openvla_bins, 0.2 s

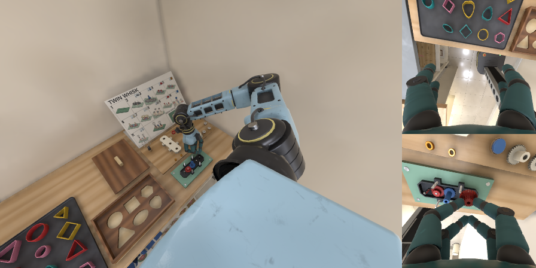R -24 81 705, 23 72 65, 51 -66 55, 12, tips 18 -15 130, 19 14 131, -19 3 130, -19 -7 130. L -431 428 165, 0 64 77, 56 -64 53, 112, tips 19 66 131, 19 -66 131, -19 -66 131, -19 66 131. Base. Head -56 51. Camera 689, 0 -64 -77

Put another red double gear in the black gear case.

134 138 125 128 93 85 0 128 128 128 128 128 128 128 128 128 128 128 128 128 128 128 128 128 128 255 128 128 128 128 128 128 128 128 128 128 128 128 128 128 128 128 128
